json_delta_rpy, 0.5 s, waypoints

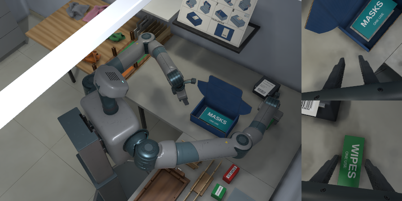R 865 -315 20, 33 8 -94, 22 -97 0, 77. L 505 25 154, 27 0 -96, -42 -90 -12, 40. Base. Camera -160 -777 1598, 28 52 -81, 81 -57 -8

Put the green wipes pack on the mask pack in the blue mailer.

{"right": {"position": {"x": 1.2, "y": 1.6, "z": -2.0}, "rotation": {"roll": -0.1, "pitch": -0.2, "yaw": 0.5}, "grip": 0.50}, "left": {"position": {"x": -0.5, "y": -0.2, "z": 0.8}}, "base": {"forward": 0.8, "left": 0.0, "turn_left": 0.0}}
